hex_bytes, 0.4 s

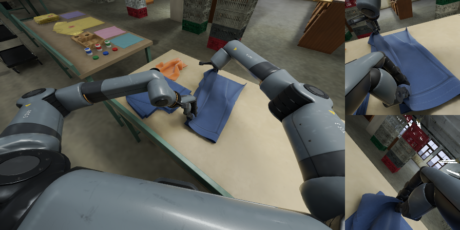R 282 437 676, 22 93 30, 32 -36 88, 0, tips 16 32 124, 24 48 124, 6 49 125, -13 48 121. L 98 441 310, 36 90 -23, -56 1 -83, 0, tips 16 -34 122, 24 -48 124, 6 -47 124, -13 -48 121. Base. Head 10 55. Camera 1304, 0 82 57, 100 0 0

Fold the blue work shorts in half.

96080793F7787A47FAFFF8008008008008008008008008008008008006CC8058697C799A869FFF8008008007FB80D7FA800800800800800800800800800800800
